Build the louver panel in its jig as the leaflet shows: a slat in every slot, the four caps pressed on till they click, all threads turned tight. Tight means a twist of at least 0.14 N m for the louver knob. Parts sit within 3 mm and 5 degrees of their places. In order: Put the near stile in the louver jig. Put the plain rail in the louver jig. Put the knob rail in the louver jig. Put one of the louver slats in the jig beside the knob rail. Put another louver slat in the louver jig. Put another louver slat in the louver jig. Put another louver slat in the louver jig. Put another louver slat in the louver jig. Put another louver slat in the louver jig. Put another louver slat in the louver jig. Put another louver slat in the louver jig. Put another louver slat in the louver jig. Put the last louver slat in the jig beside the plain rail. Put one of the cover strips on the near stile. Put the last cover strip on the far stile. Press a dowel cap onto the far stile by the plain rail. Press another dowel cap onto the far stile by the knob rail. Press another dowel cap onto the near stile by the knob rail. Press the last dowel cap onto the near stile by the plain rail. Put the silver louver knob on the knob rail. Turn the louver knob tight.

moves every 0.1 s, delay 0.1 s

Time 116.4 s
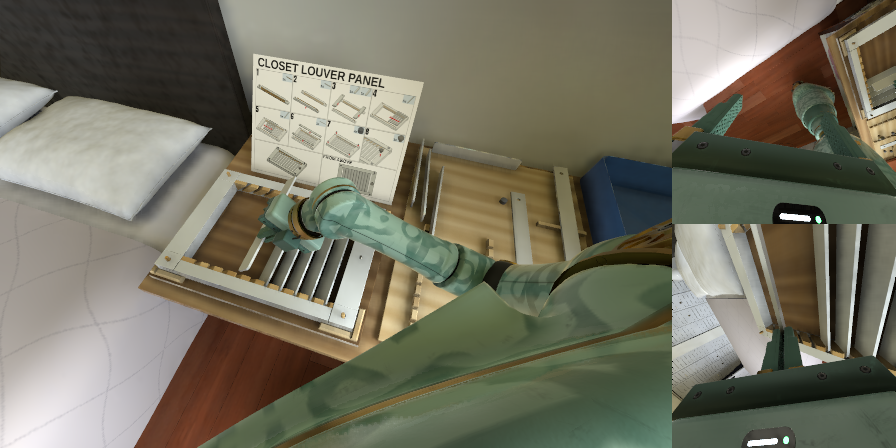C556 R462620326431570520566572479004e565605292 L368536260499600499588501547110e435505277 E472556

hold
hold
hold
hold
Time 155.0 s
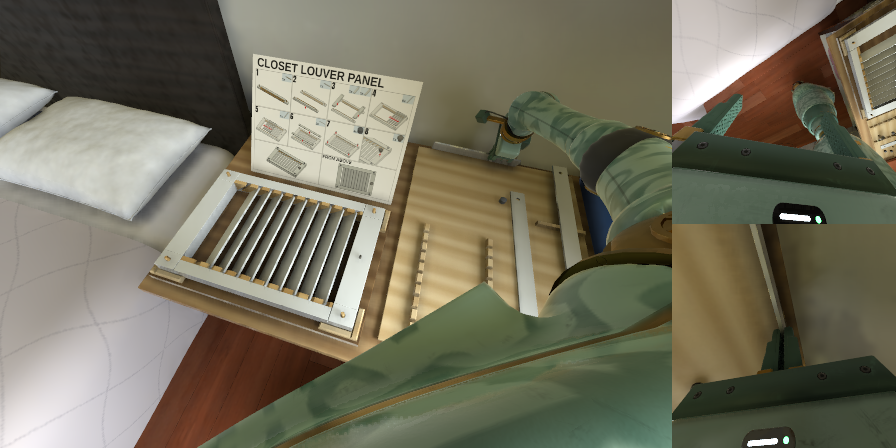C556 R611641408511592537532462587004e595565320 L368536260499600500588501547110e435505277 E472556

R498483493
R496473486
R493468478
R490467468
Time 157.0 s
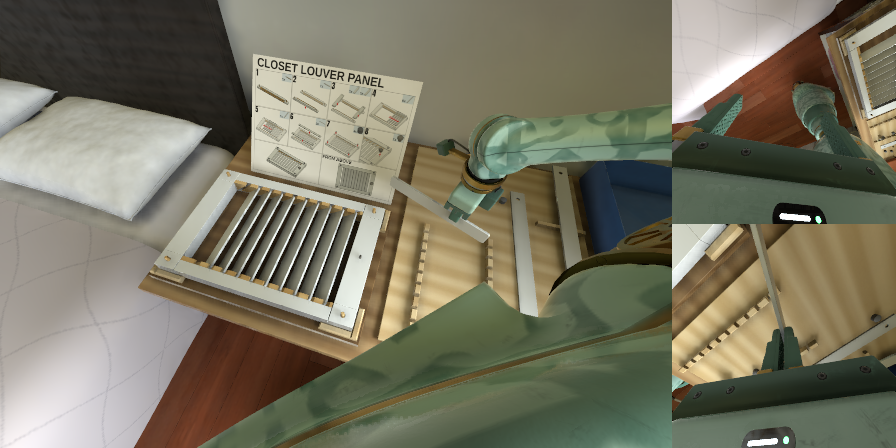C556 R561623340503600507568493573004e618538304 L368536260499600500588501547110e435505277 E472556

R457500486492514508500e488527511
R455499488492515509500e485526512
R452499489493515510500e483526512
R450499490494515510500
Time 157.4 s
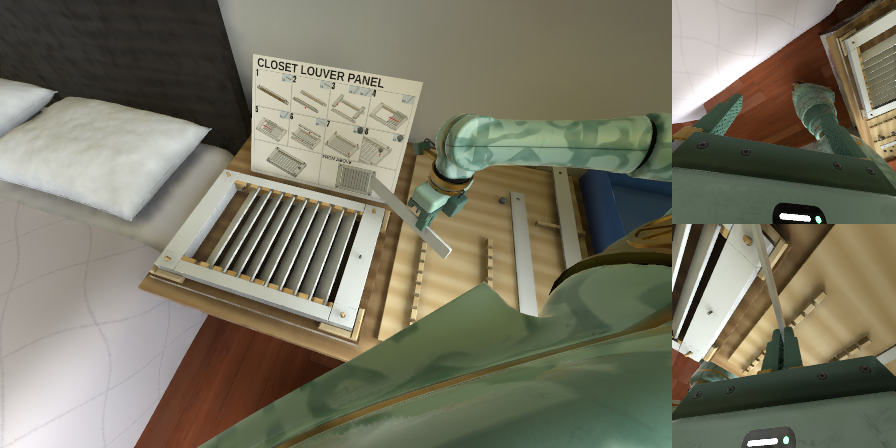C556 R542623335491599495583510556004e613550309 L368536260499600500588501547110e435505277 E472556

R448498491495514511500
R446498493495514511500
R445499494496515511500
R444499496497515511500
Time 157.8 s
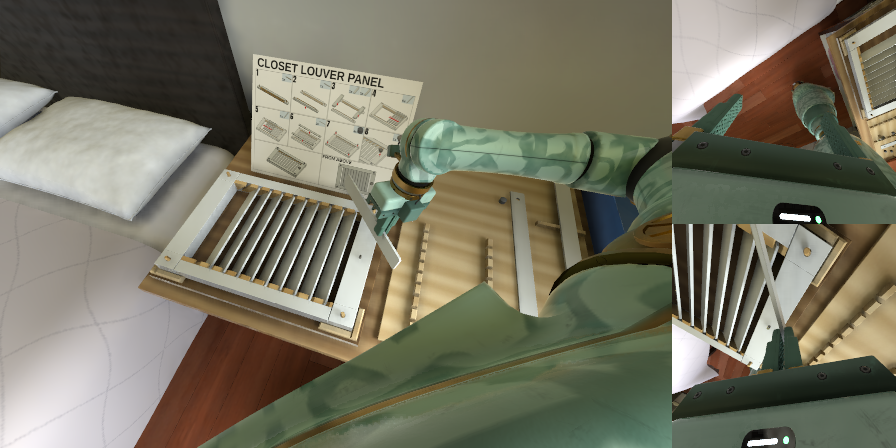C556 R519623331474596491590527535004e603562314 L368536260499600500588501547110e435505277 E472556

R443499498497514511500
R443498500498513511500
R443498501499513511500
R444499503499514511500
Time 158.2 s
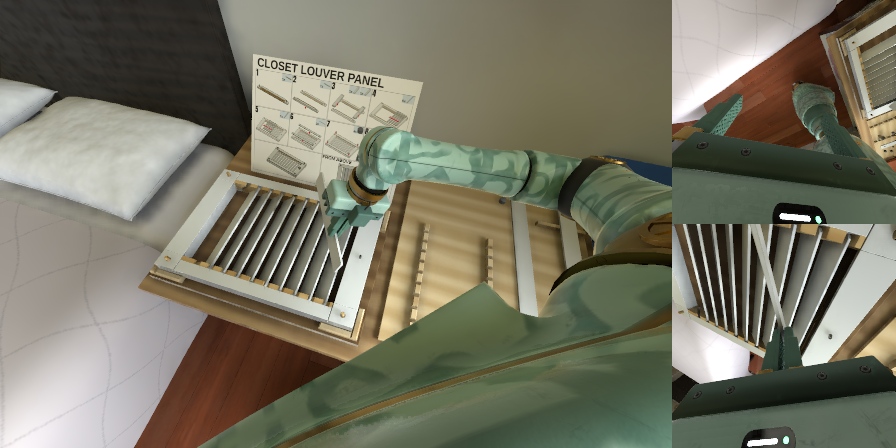C556 R494622330459591493590542515004e590574317 L368536260499600500588501547110e435505277 E472556

R444499504500513510500
R444499505501513510500
R444498506501513510500
R445498506501512510500
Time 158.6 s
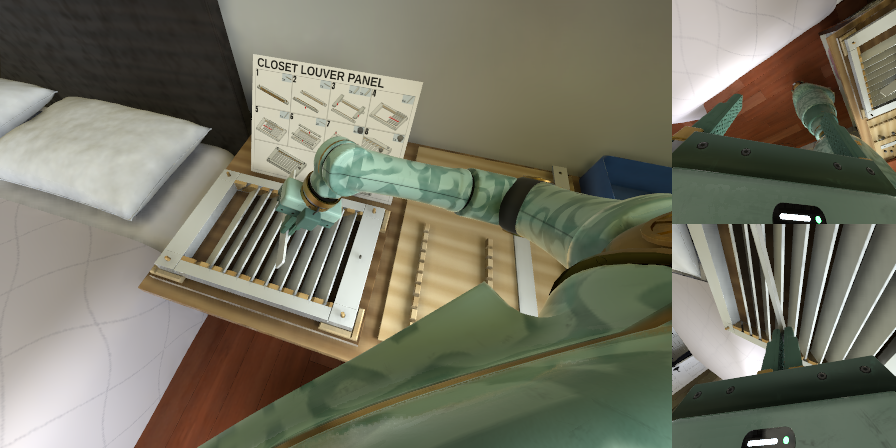C556 R469622332445584502584555497004e573585318 L368536260499600500588501547110e435505277 E472556

R446498507502512509500
R446498509503512509500
R447500509503512509500
R453507508503511508500
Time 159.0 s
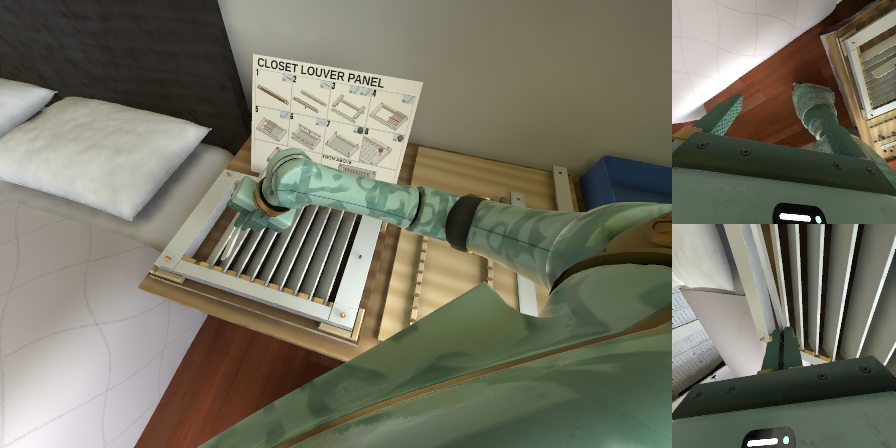C556 R445622335436576513574565484004e553592315 L368536260499600500588501547110e435505277 E472556

R463514506502509507500
R479518504502505504500
R492518502502502502500
R500512501
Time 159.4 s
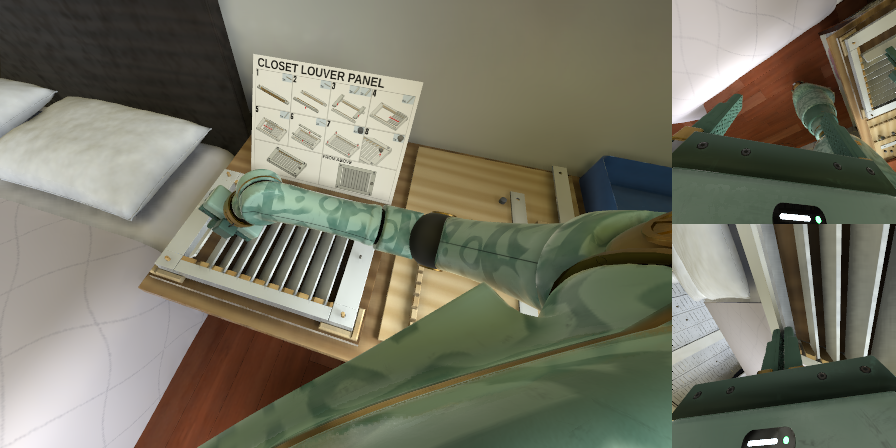C556 R431627337433571521567571477004e539595309 L368536260499600500588501547110e435505277 E472556

R502505500
hold
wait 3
R501500501
hold
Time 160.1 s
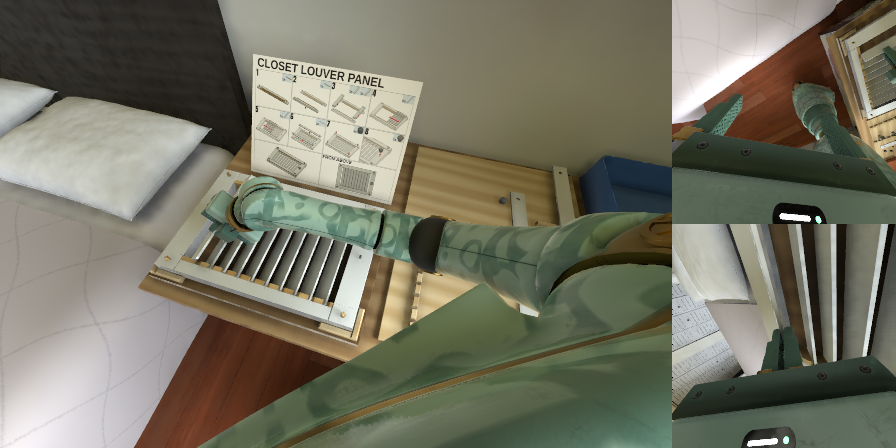C556 R431630337432570522567571478004e539596307 L368536260499600500588501547110e435505277 E472556

hold
hold
R503503499500500501500
R505507498500499502500
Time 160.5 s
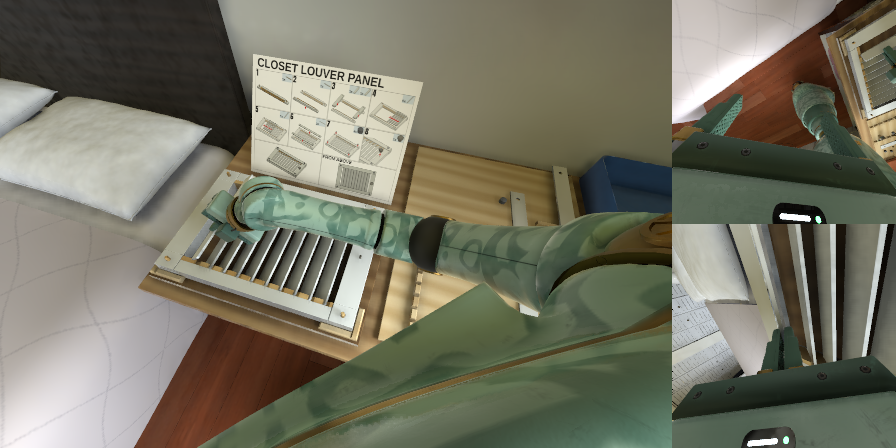C556 R431630338432570522566571478004e539596307 L368536260499600500588501547110e435505277 E472556

R505509497500499503500
R503509498500499503500
R499507500
R495506501
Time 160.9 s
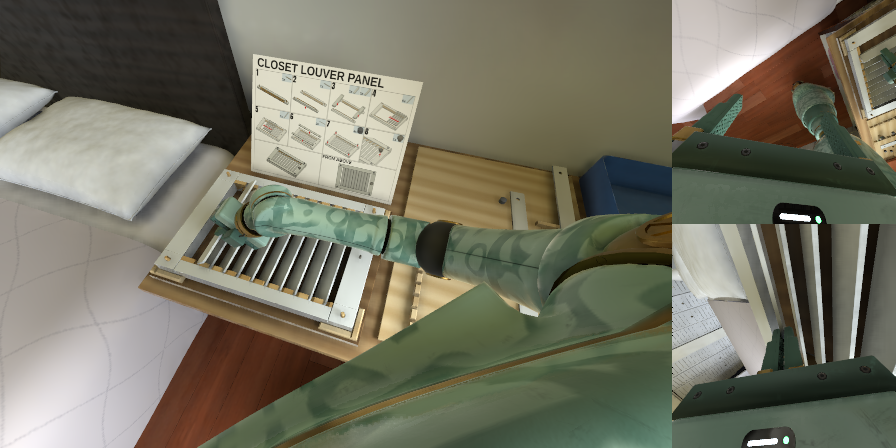C556 R433634337429567521564574478004e542598306 L368536260499600500588501547110e435505277 E472556

R492508502
R490509503
R491508503
R493507501500500499510
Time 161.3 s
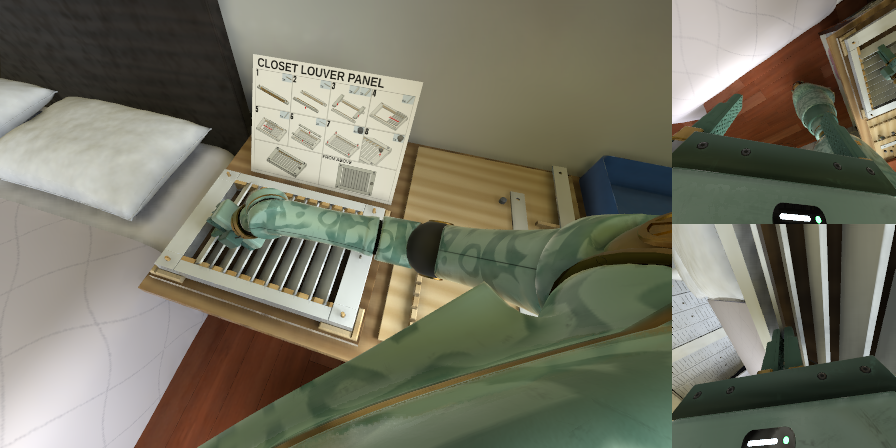C556 R429637338429567521564574478004e539597306 L368536260499600500588501547110e435505277 E472556

R496504501501500499508
R499501500
R500499500500500500500
hold
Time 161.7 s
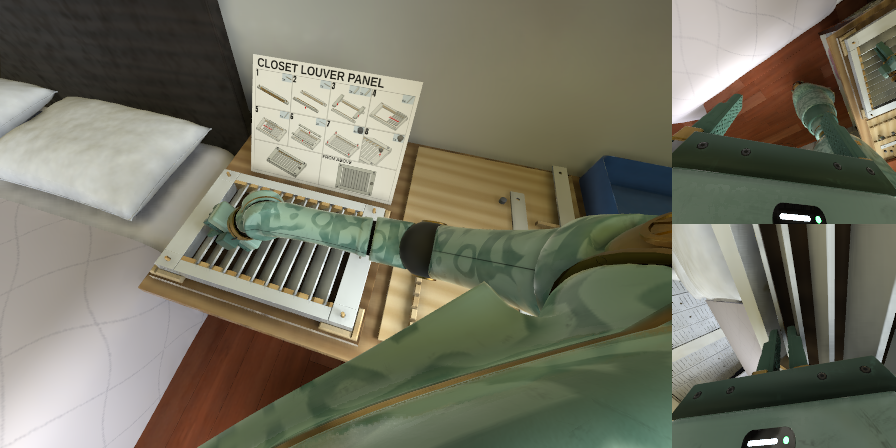C556 R428639339430568522564574479012e536597306 L368536260499600500588501547110e435505277 E472556

hold
hold
hold
R500499499
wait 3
R504495498
R509489497
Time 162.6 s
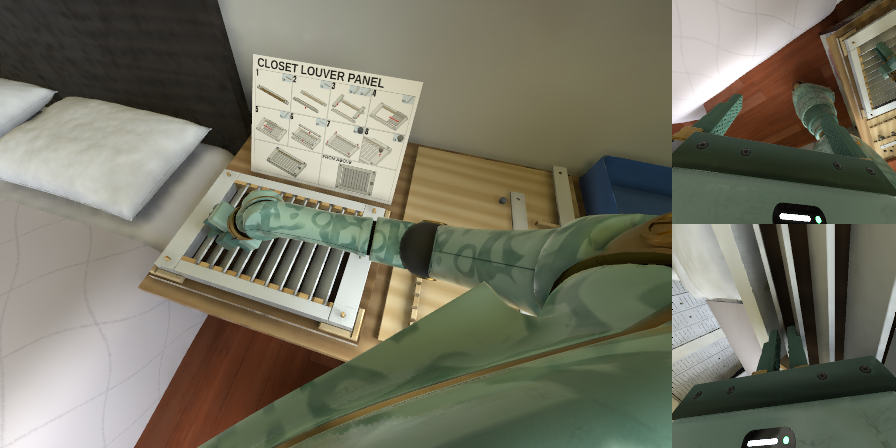C556 R428639339430568521564574479012e536597306 L368536260499600500588501547110e435505277 E472556

R511480496
R510475497
R506476498
R502482500
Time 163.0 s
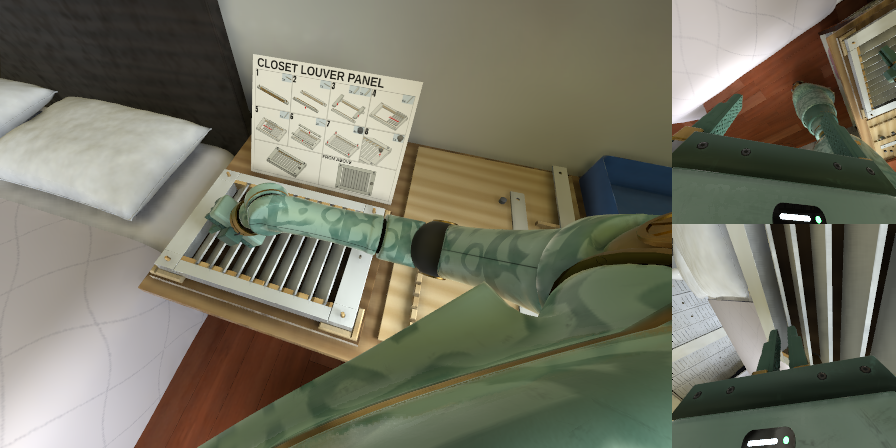C556 R432631337430568521564574479012e541597306 L368536260499600500588501547110e435505277 E472556

R500490500
hold
hold
hold
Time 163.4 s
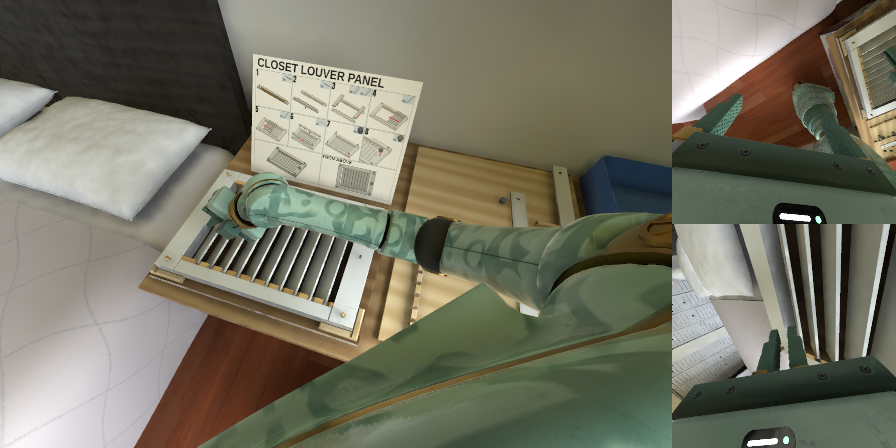C556 R432626337430568521564574479012e541597307 L368536260499600500588501547110e435505277 E472556

R500497499 L500498499
R500492500e498497493 L501492499e501492498
R500484500e495491486 L501484499e502484497
R500477499e494486483 L501478498e502478495
R501474499e494484485 L501474498e501475494
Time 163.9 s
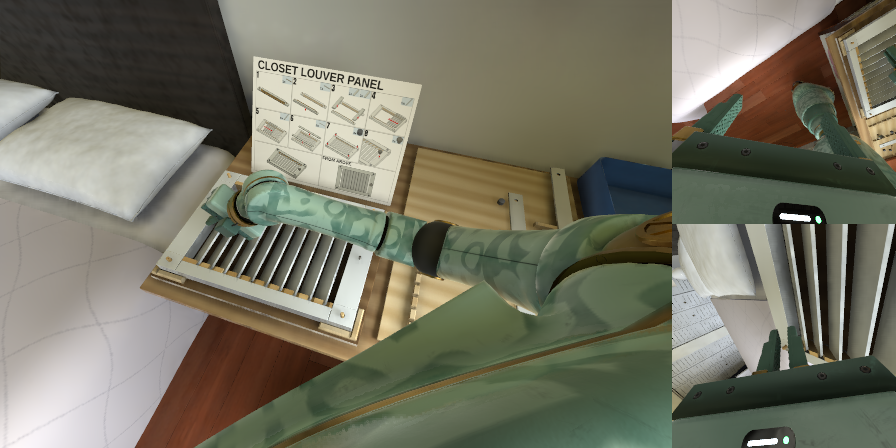C556 R432625338429568521564574479012e540598305 L368536261499600500588501547110e435504277 E472556

R500475500e495483488 L500475500e501476494
R500478500e496482490 L500478500e501478496
R500480500e497482491 L500481500e501480497
R500481499e497482491 L500480500e501480497
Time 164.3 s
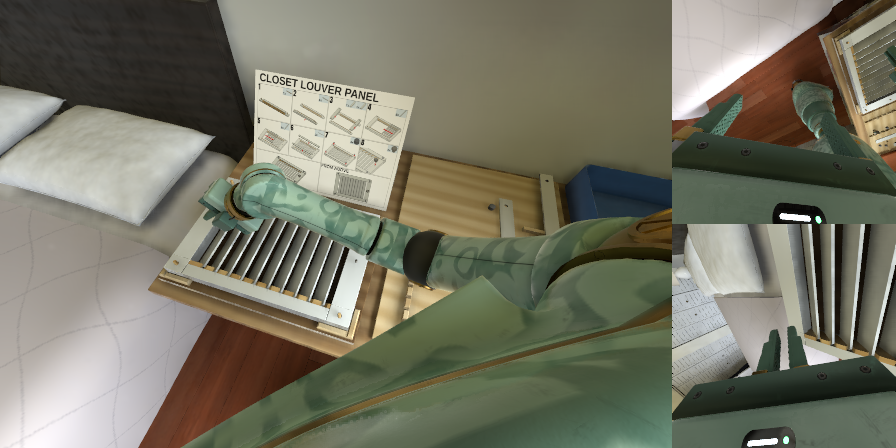C556 R430624340429568521564574479012e536599302 L367534263499600499588501547110e434503277 E472556

R501482499e497482491 L500481499e501481497
R501480500e497481491 L500481499e501480497
R500479500e496481491 L500480500e501479497
R500481500e495482490 L500480500e501480497
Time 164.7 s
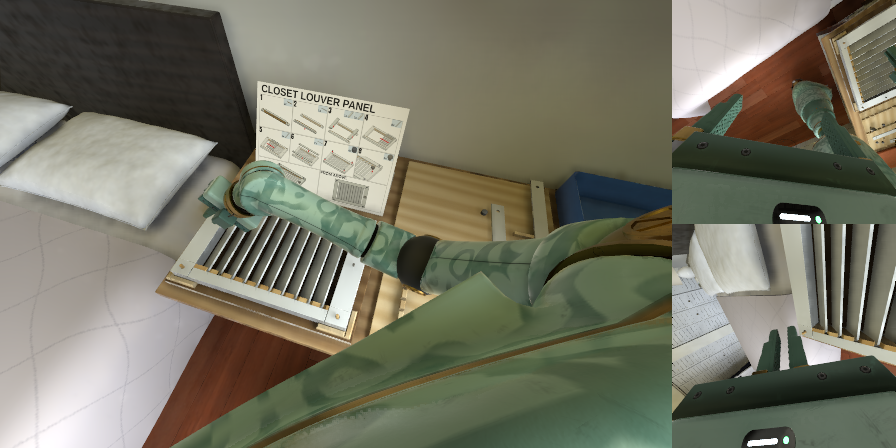C556 R429624342429568521564574479012e534600300 L366535265499600500588501547110e433503277 E472556

R500483500500501500500e495483489 L500482500e500483498
R500488500e495484489 L500488500e500486500
Re496492490 L500495500
hold
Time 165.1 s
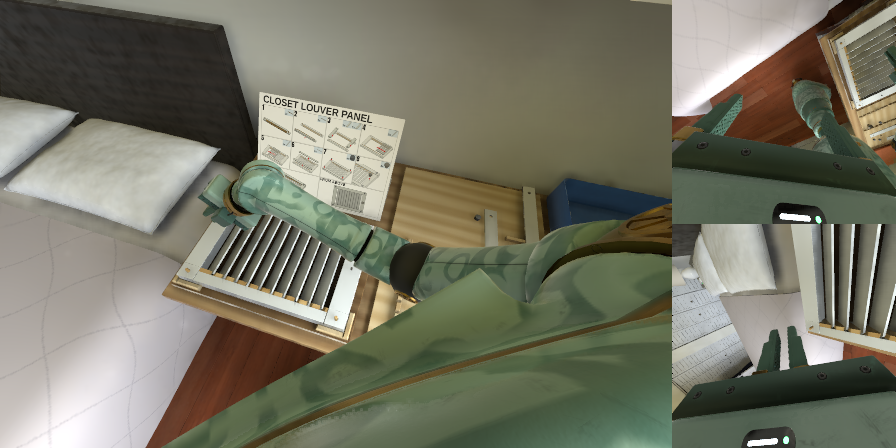C556 R429626344429568521564574478012e531601297 L365536266499600500588501547110e433504278 E472556

hold
hold
hold
R509500496500500498533
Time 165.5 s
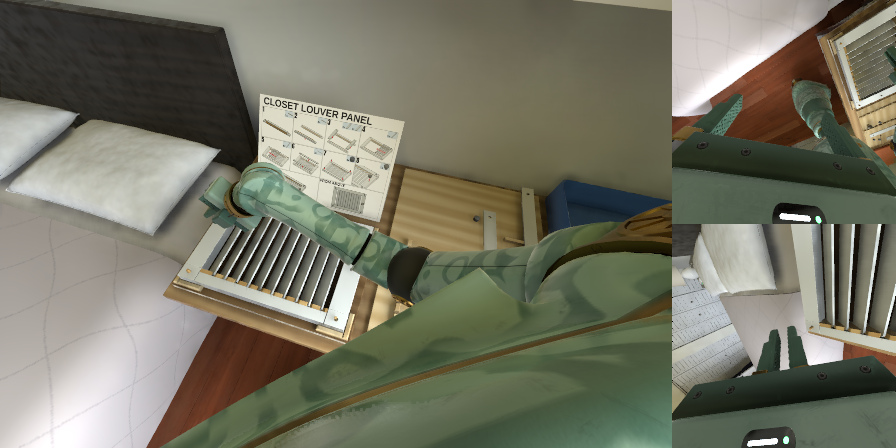C556 R429627344429568521564574478012e530601296 L365537267499600500588501547110e433505278 E472556

R519503493499500495500
R532507489497500492500
R543509486497499490500
R551510485496499489500
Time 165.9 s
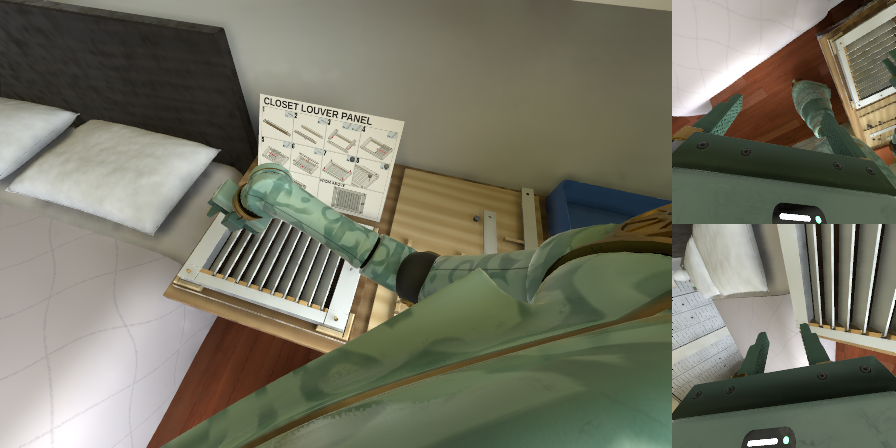C556 R436628341434572520569569477045e535604295 L365537266499600500588501547110e433505278 E472556

R554510486496499489500
R555511488496499489500
R555511490496500489500
R556511492497500490500
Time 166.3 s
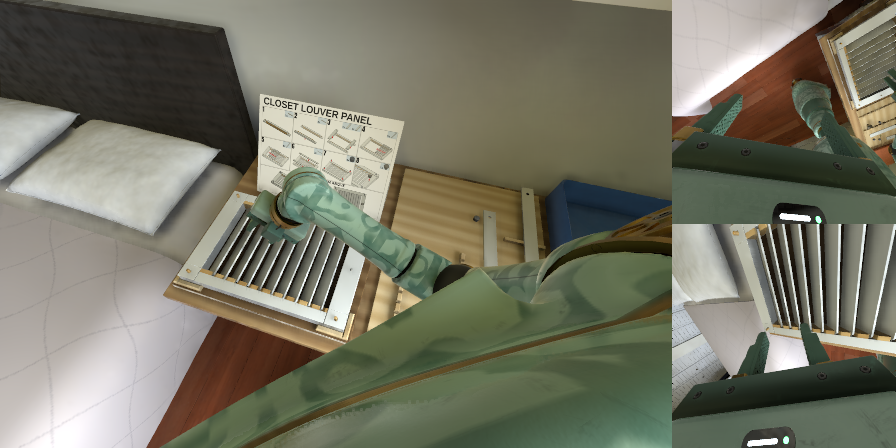C556 R459633335446583516579556475045e550607291 L365537266499600500588501547110e433505278 E472556

R556510492497499491500
R556510493497499492500
R556510495497499492500
R556510496497499492500
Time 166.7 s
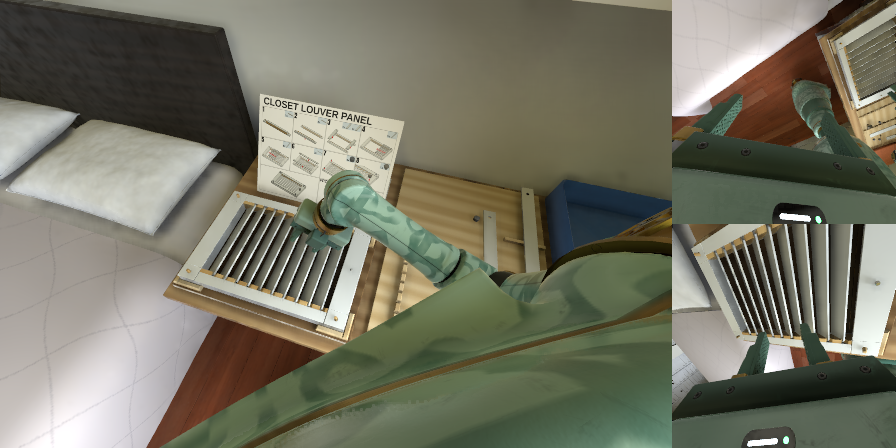C556 R483637332457590512586545474045e567607288 L365537266499600500588501547110e433505278 E472556

R556510497498500492500
R556510497498500493500
R556510497498499493500
R556510498498500493500
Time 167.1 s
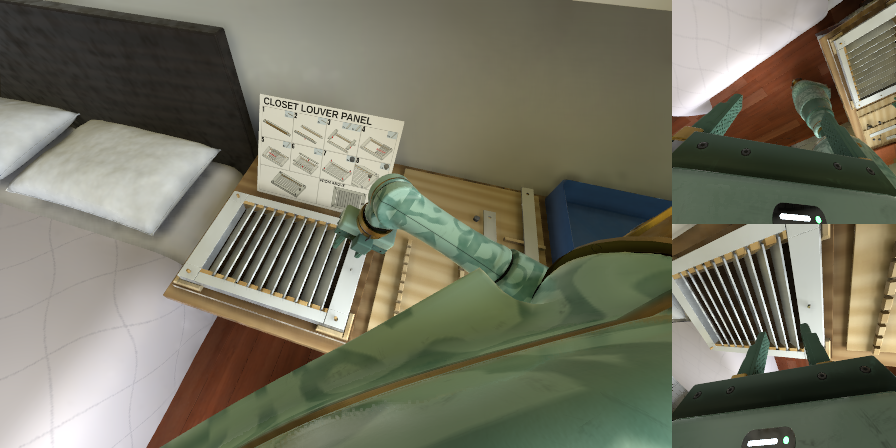C556 R507642331467594509590534473045e585601285 L365537266499600500588501547110e433505278 E472556

R556509499498500493500
R556509499498500493500e533477490
R555509499498500493500e530477488
R555510499498500494500e528476488
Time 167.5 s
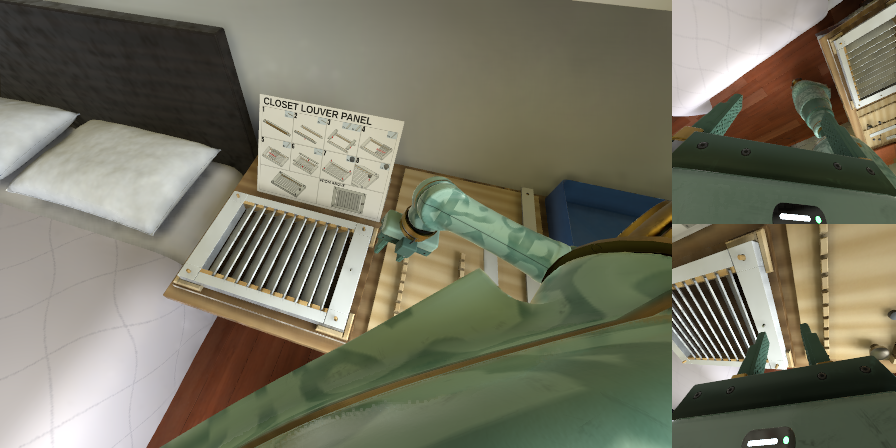C556 R532646330476597506593525472045e602591281 L365537266499600500588501547110e433505278 E472556

R555510499499499494500e525476488
R555509500499500494500e522478487
R555509501498500494500e518480488
R555509501498500495500e515482488
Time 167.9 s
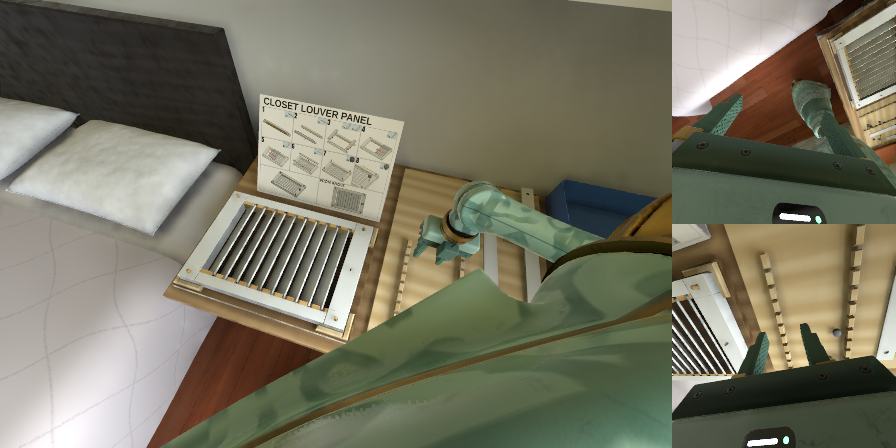C556 R556650330484599504595516472045e613581275 L365537267499600500588501547110e433505278 E472556

R555509501499500495500e512484488
R555509500499500494500e510486489
R555509501499500494500e508489491
R554510501499500495500e505493493
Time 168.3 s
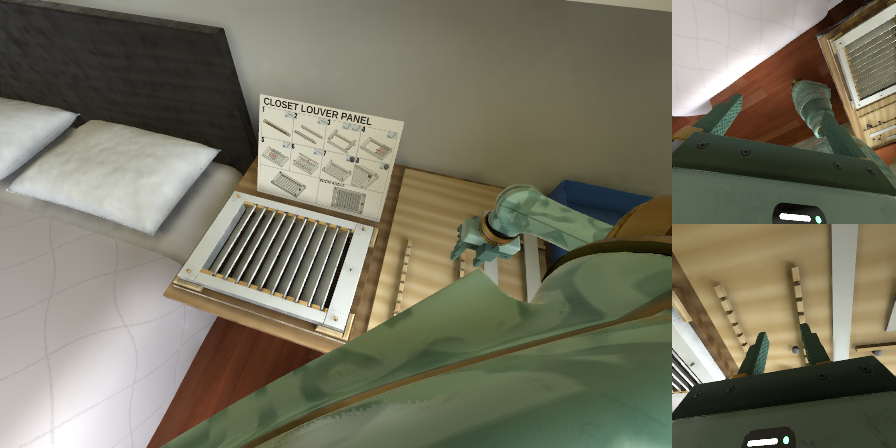C556 R580655330491600502595509472045e618574270 L365537267499600500588501547110e433505278 E472556

R551513501499500495500e502497496
R541521501499500496500e497505499
R528529500499500497500
R514528500
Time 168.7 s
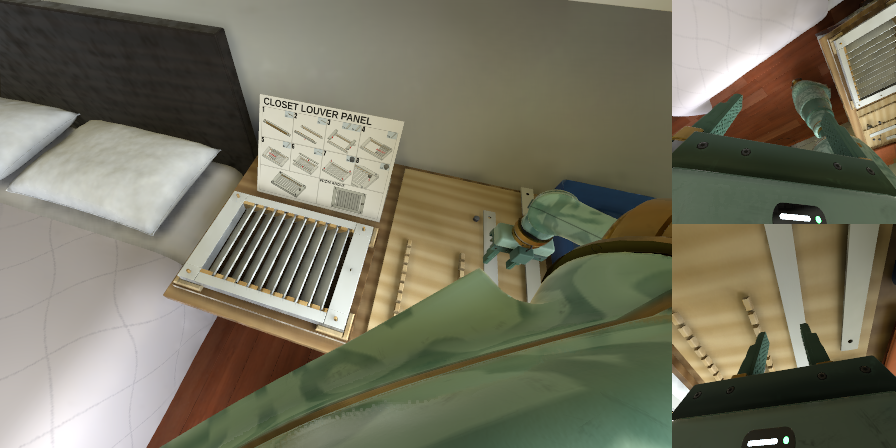C556 R601661331497600500596503472045e619573268 L365537267499600500588501547110e433505278 E472556

R504521500
R499511500
R499504500
hold
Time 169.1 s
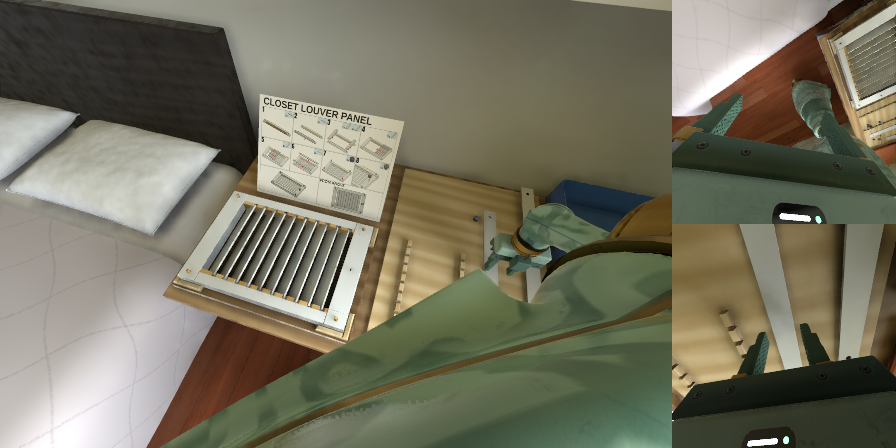C556 R605670331498600500596501472045e616578269 L365537266499600500588501547110e433505278 E472556

hold
R499504499
R498509499
R499512500
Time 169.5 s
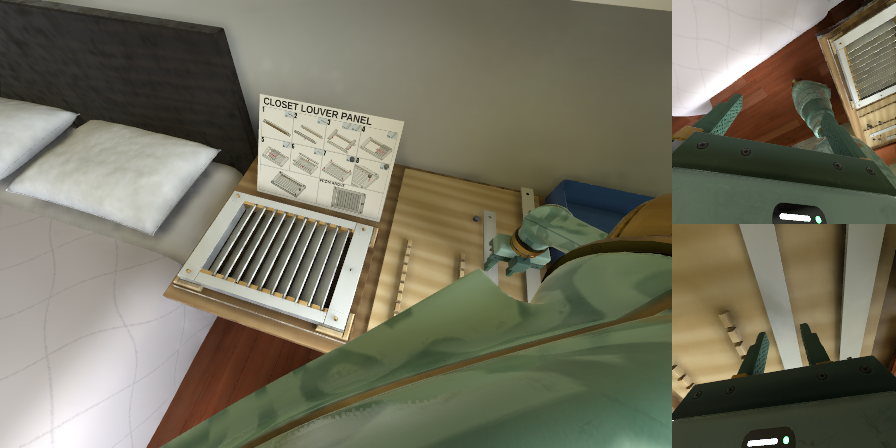C556 R604671331499600500596501471045e616579269 L365537267499600500588501547110e433505278 E472556

R500514500
R500513499
R500509499
R500504500
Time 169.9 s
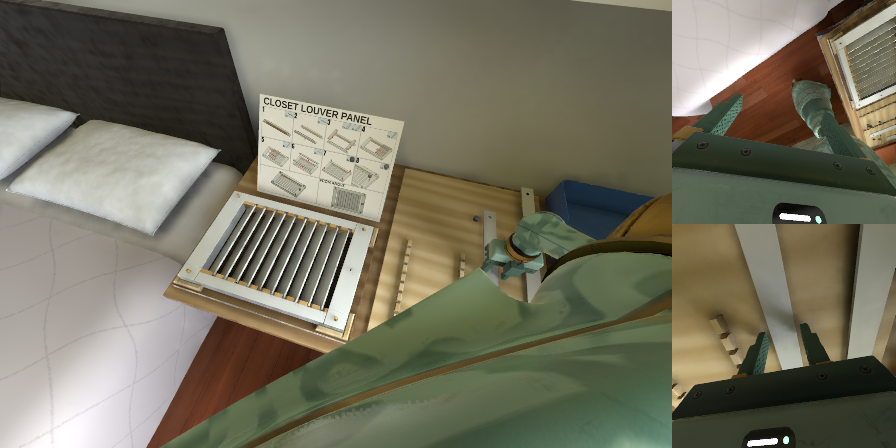C556 R604677331498600500596501472045e613582270 L365537267499600500588501547110e433505278 E472556

hold
hold
R500500500500500500460
R500500500500500500460
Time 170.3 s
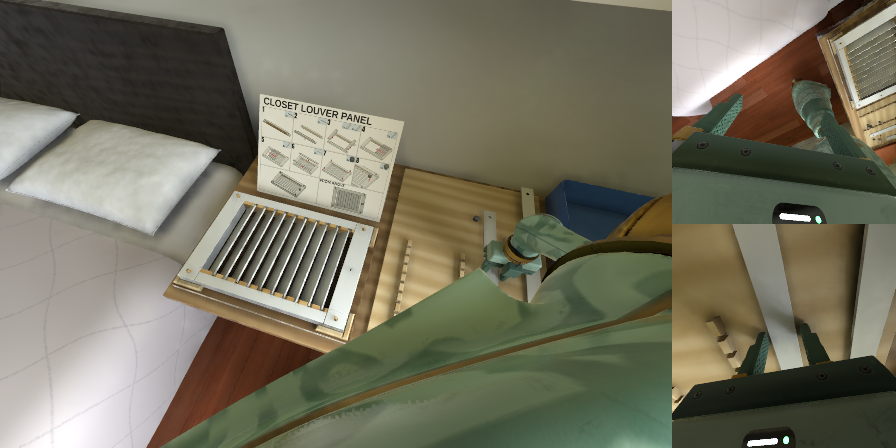C556 R604678331499600500596501471045e612583270 L365537267499600500588501547110e433505278 E472556

R500499499500500500464
hold
hold
R500500500
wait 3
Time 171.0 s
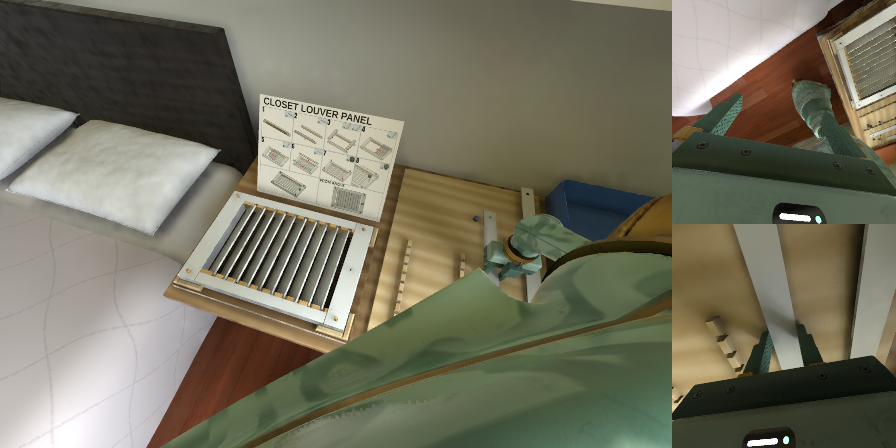C556 R604678331499600500596501472035e612583270 L365537266499600500588501547110e433505278 E472556

R500491500
R500481500
R499470500
R496463499500499500500
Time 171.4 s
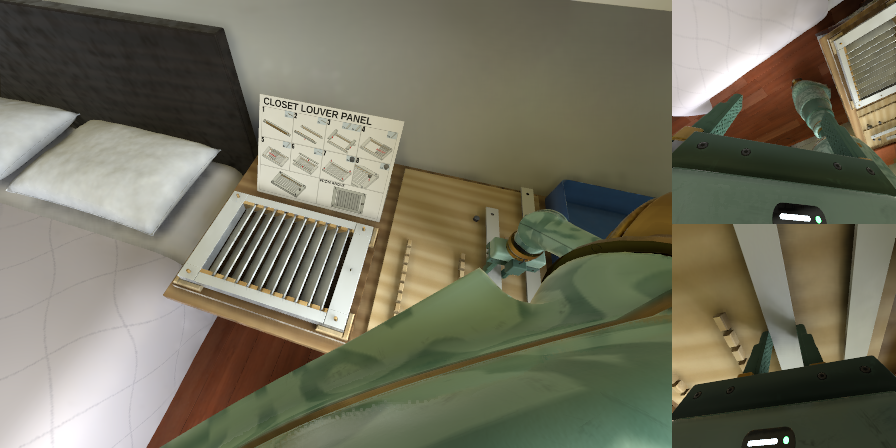C556 R604673331499600500596501471035e614580270 L365537266499600500588501547110e433505278 E472556

R481466495500495500500e512482494
R465474491499490500500
R453486488499487500500
R447495487500485501500
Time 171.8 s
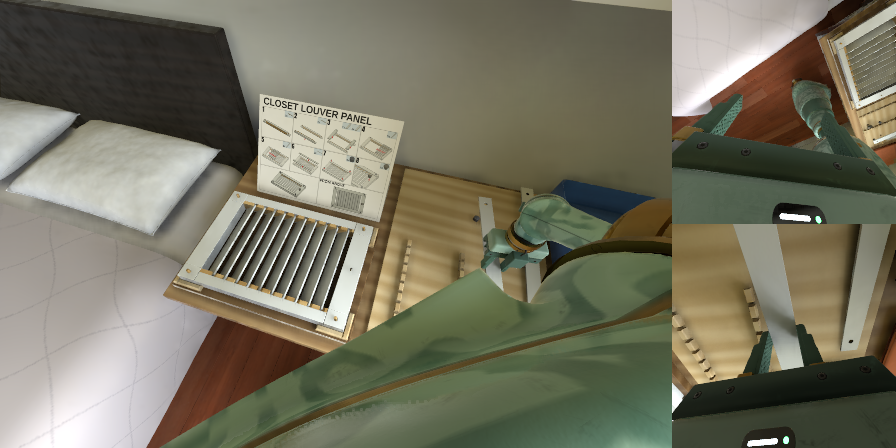C556 R594660328500600500598500482035e619573268 L365537267499600500588501547110e433505278 E472556

R446498488500484501500
R447499487500484500500e489515510
R446498488500484500500e485520511
R446498489499484500500e482523513
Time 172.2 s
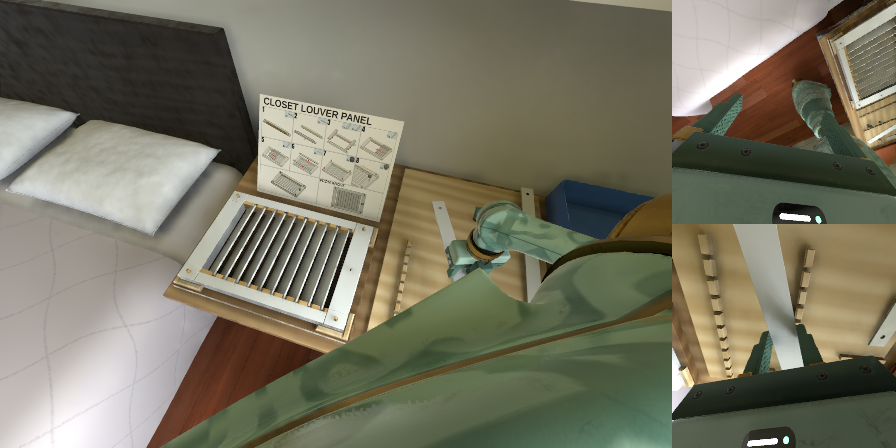C556 R571659323500600500600500505035e617577271 L365537267499600500588501547110e433505278 E472556

R446498490499484500500e478525514
R446498492500484500500e474527513
R446499492500484501500e469528512
R446499492499485501500
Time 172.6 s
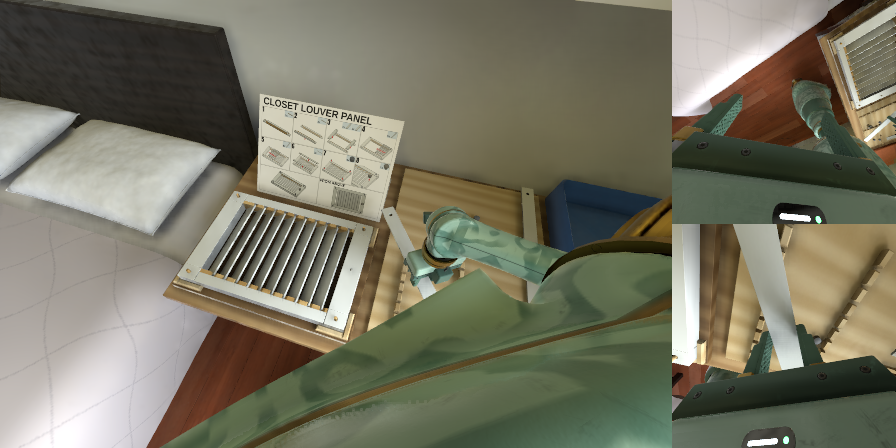C556 R547658319501600500595499530035e607587277 L365536266499600500588501547110e433504278 E472556

R446499493500485501500
R446500494500485501500
R446500495500484500500
R445499496499484500500
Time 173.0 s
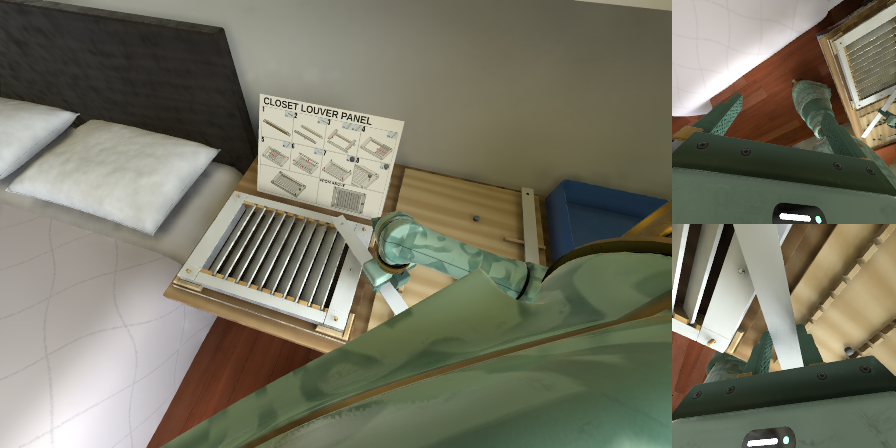C556 R524658316500600500586500551035e591599282 L365536266499600500588501547110e433505278 E472556

R445499497499485501500
R446499497500485501500
R446499497500485501500
R446499498500484501500
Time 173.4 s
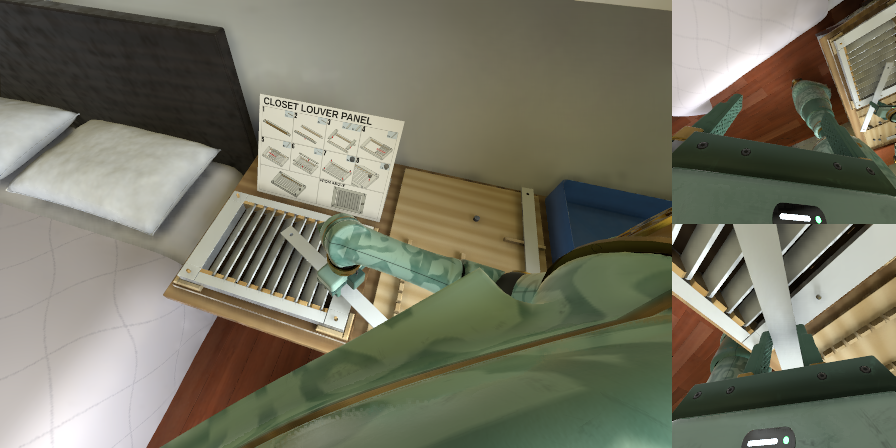C556 R500658315500600499571500570035e570606288 L365536266499600500588501547110e433505278 E472556

R445498500500484501500
R445498501500485501500
R446499502500485501500
R446499502500485501500
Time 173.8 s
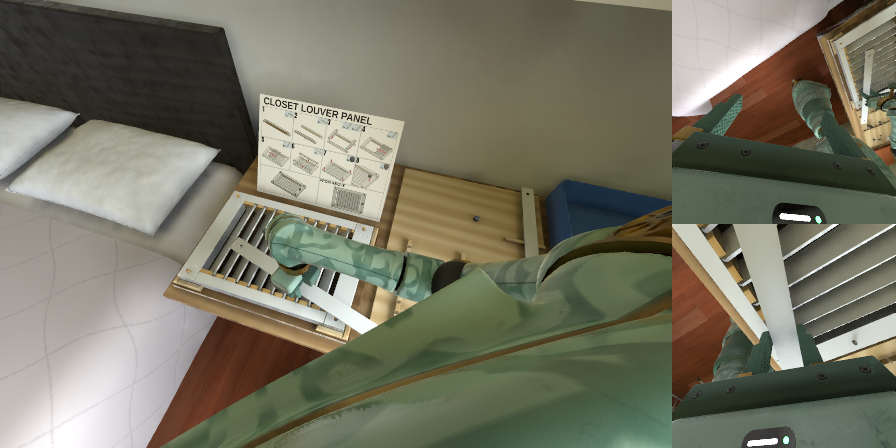C556 R476658315501600499552501585035e548606293 L365537266499600500588501547110e433505278 E472556

R448500503500485501500
R453503503500487501500
R467507502501491501500
R482510501501495501500
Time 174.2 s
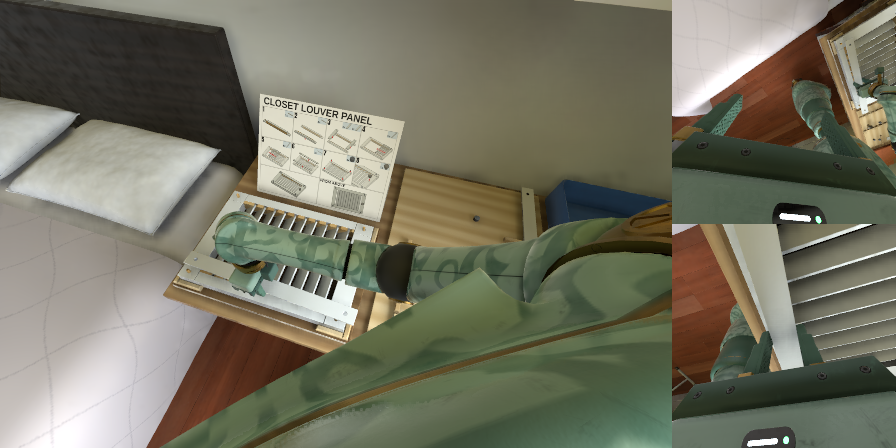C556 R455659316501600499533501594035e526600297 L365537266499600500588501547110e433505278 E472556

R493507500500498501500
R499503500
hold
R501500500
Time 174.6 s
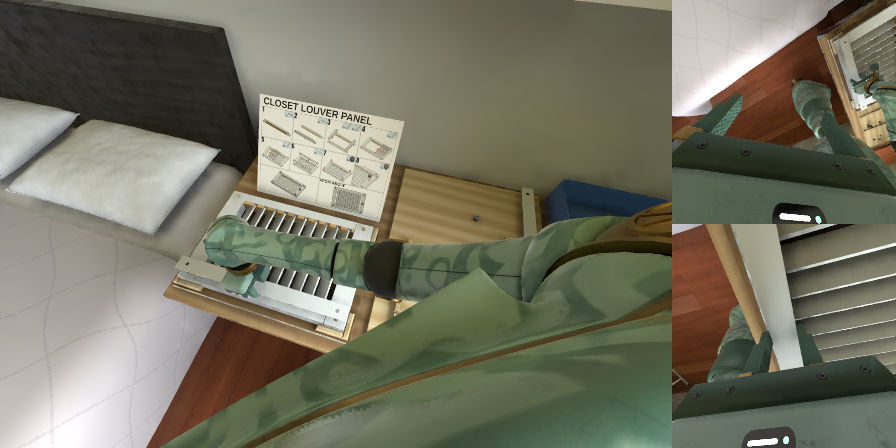C556 R451661316500600499530501595035e521597297 L365536266499600500588501547110e433505278 E472556

R500500499
R499502496
R498503492
R498504493
R499504496
